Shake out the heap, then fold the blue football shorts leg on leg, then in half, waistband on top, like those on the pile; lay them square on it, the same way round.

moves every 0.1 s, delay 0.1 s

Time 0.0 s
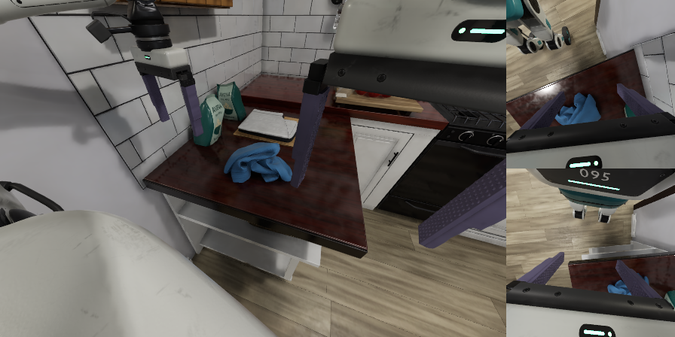C542 R527543278500600500418500557128e585488232 L449557353500600500418500557128e394501303 E534542

hold
E501490
E503465
E506432
E508404
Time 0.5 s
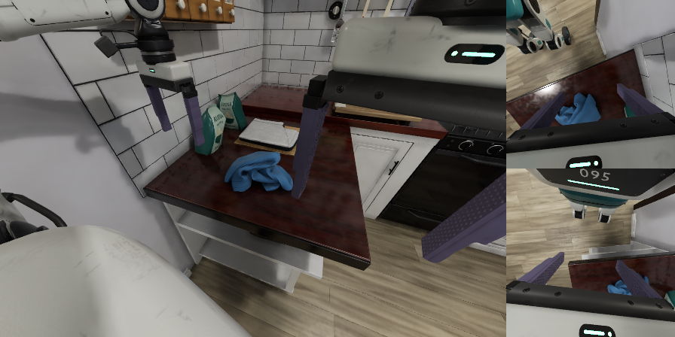C535 R528546277500600500418500558128e585491230 L451560352500600500418500558128e395504303 E535535

E509391
E508397
E506421
hold
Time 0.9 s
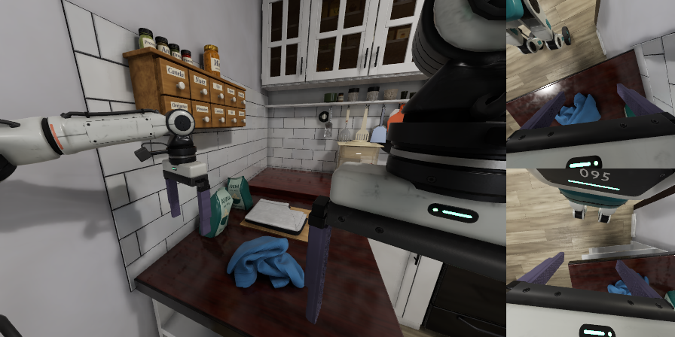C510 R530557275500600500421500561128e585502225 L456571354500600500421500561128e398514307 E537510

hold
hold
hold
hold
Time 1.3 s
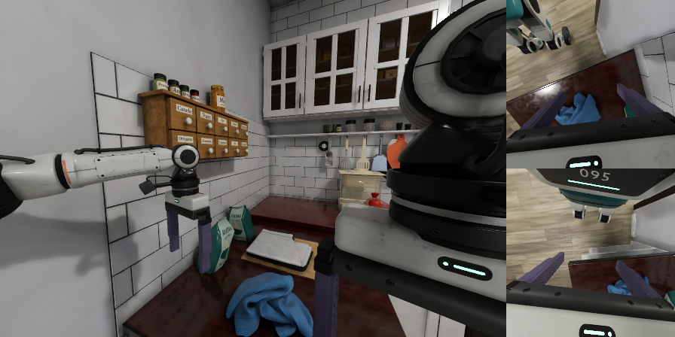C506 R530559275500600500421500562128e585504225 L457572354500600500421500562128e399516308 E537506

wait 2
R501512509504496499492 L511508496501507498492
R502525518508491497483 L522516493502513496483
R502529522509489496500 L526518492503515496500
R502528522509489496475 L525518491503515496481
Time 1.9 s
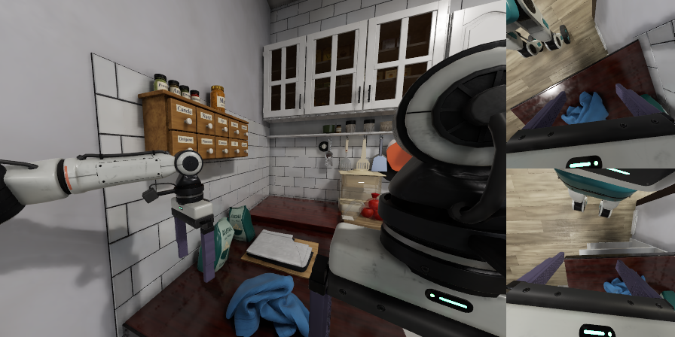C506 R531567281503600509415498553128e586507228 L464578352504600502432501573111e399518309 E537506

R502528521509490497500 L525518490502516495500
R502528521510490497483e505508504 L526518491502516495492
R502528521510490497500e504508504 L526517492502515495500
R501527521510490497492e504510505 L525517491502515495491
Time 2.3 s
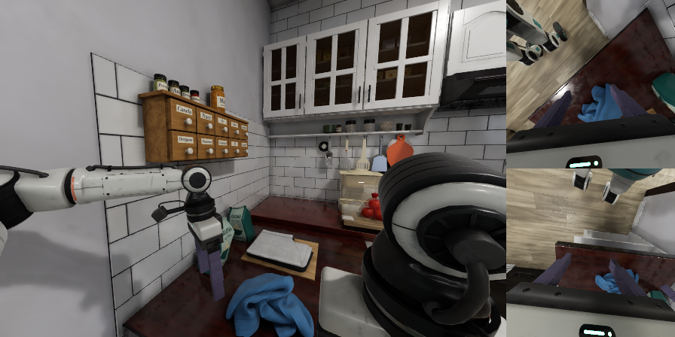C506 R532580291506597524408496538094e588511230 L475586347512599504451502587095e400520312 E537506

R501528521509489497500 L525518491502515495500
R502527521509489496492 L525518491502515495492
R501527521510490497500 L525518490503515495500
R501527521510490497492 L525517490503515495492
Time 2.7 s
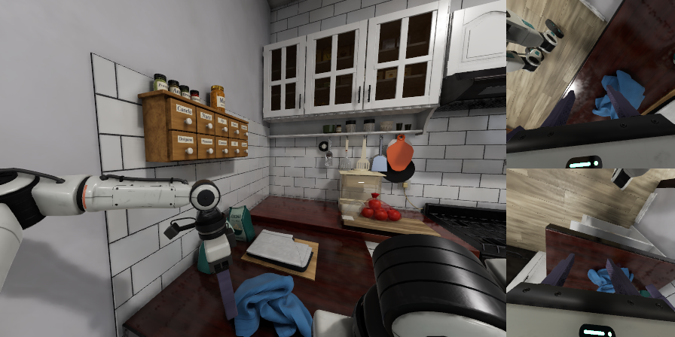C506 R532592300506592538402497522078e590517233 L486594343519598504473502596078e403521315 E537506

R501527521509490497500 L526517490502516495500
R501525519509490497500 L524516491502515495500
R500515511506494498500 L514510495501508497500
R500504503
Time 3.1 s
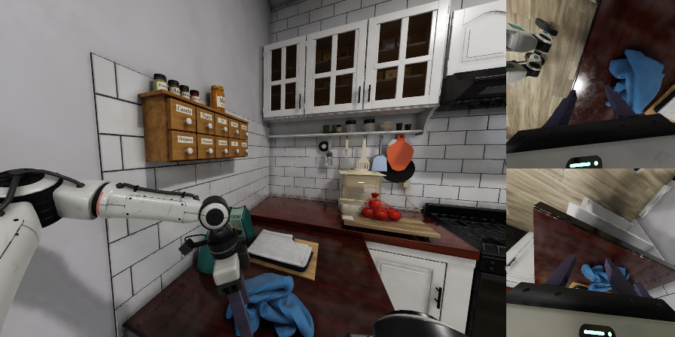C506 R533602308504587550400500509070e591523236 L495601339525597502493500600070e407521318 E537506

L500499500500500499500
R500500500
B501500500
B509500500
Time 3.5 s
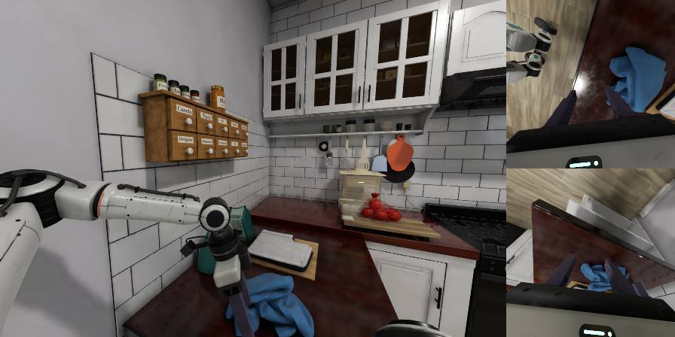C506 R533602308504587550400500509070e591523236 L496600339526597502493500600070e407522318 E537506

B524500500
B539500500
B548500500
B550500500
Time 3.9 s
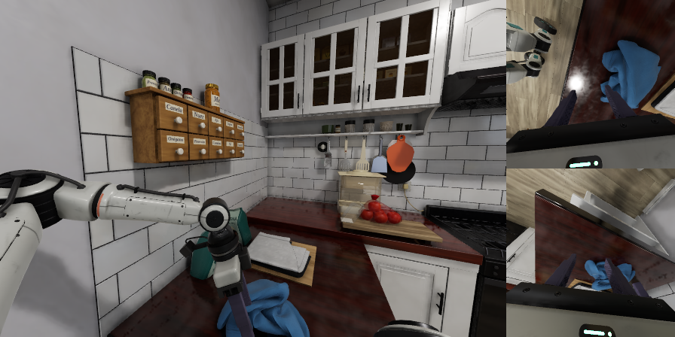C506 R533602308504587550400500509070e591523236 L496600339526597502493500600070e407522318 E537506

B545500500
B533500500
B517500500
B504500506
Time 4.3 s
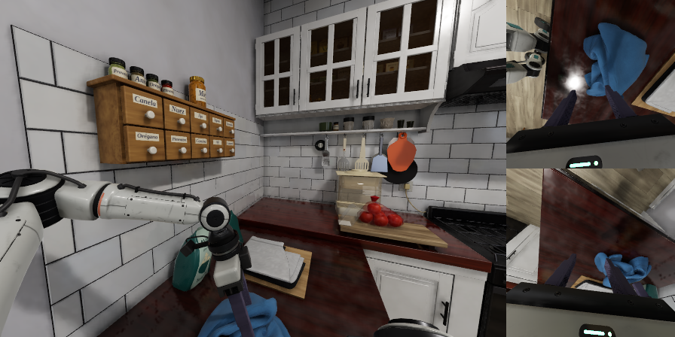C506 R532602308504587550400500509070e590523235 L495601339526597501493501600070e407521317 E537506

B498500519
B498500536
L499501501 B499500551
R499500501 B500500559
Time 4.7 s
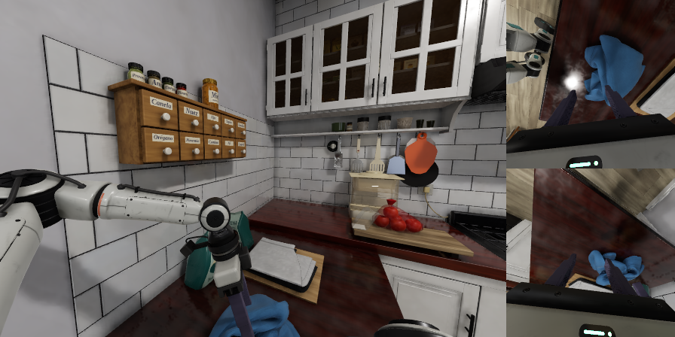C506 R533602308504587550400500509070e591523236 L495600339526597502493500600070e407522318 E537506

B501500561
B501500556
B500500545
B500500530
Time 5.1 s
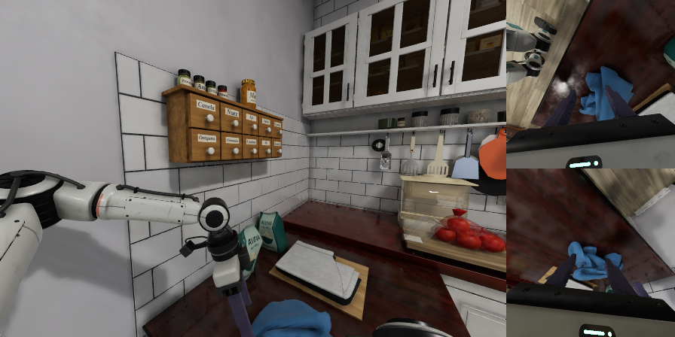C506 R532602308504587550400500509070e591523236 L495601339526596502493500600070e407522318 E537506

R501500500 B500500512
L502500500
hold
hold
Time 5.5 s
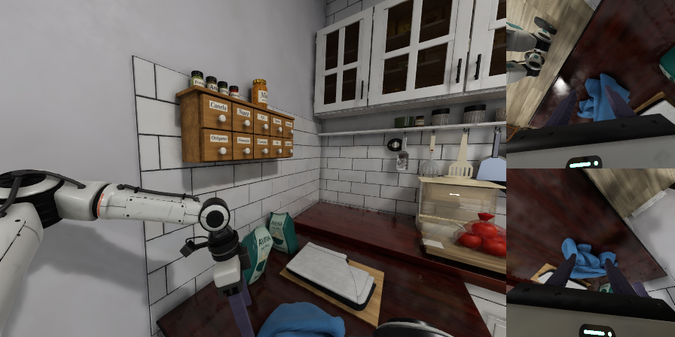C506 R533602308504587550400500509070e591523236 L496600339526597502493500600070e407521318 E537506

R500500499
hold
hold
hold
E499502
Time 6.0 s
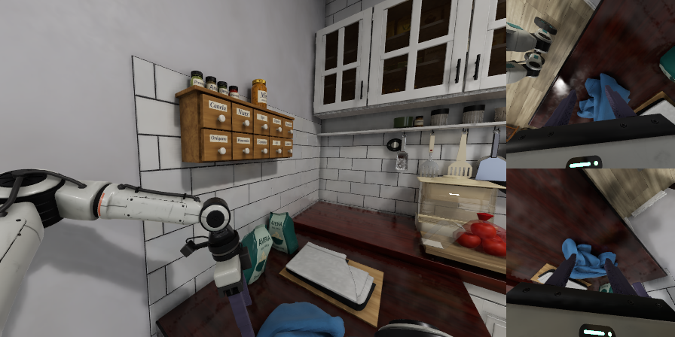C506 R533602308504587550400500509070e591523236 L496600339526597502493500600070e407521318 E537506

E491518
E475547
E457581
E443608
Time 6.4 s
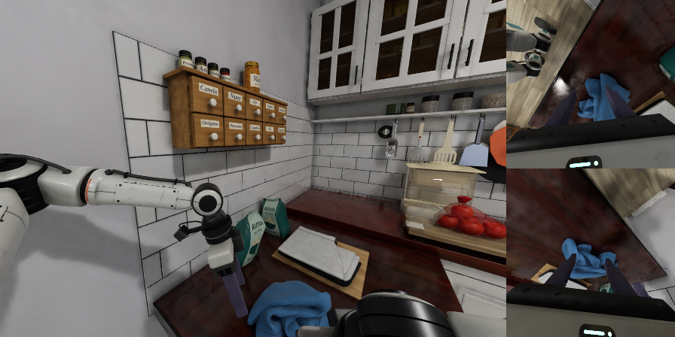C515 R525598310500587550400500500070e590519244 L486597338526597504484500599070e399517309 E532515

E436620
E440614
E452590
E470555
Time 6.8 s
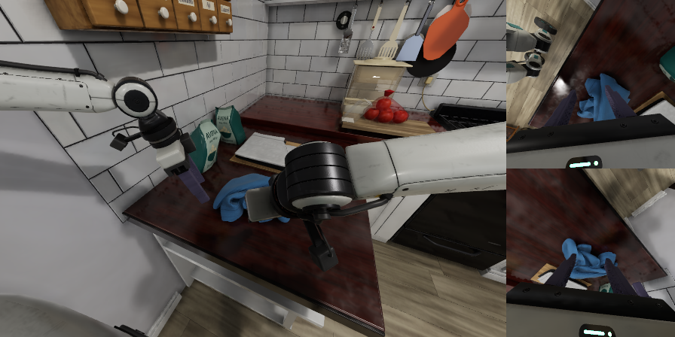C544 R502586317487587548404500474070e582507270 L457585333524597511458500591070e381506282 E517543

hold
hold
hold
hold
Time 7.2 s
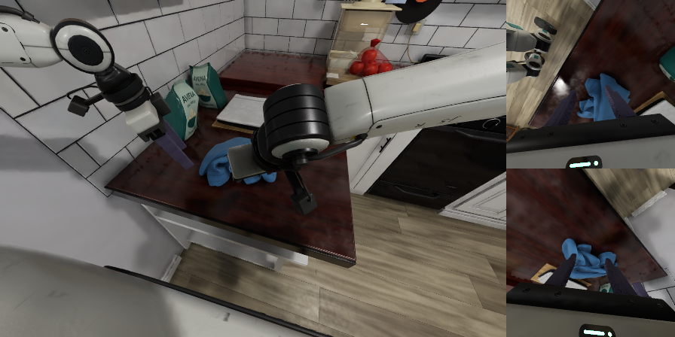C549 R498584318484587548405500468070e580505275 L451583332523597512454500589070e378504277 E514549

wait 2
R499511506500499500495 L504510502500504499497
R499521513501498500490 L508521503501509498495
R499525516501498500500 L508526504501511497500
R498525515501498501494 L508525504501510497497
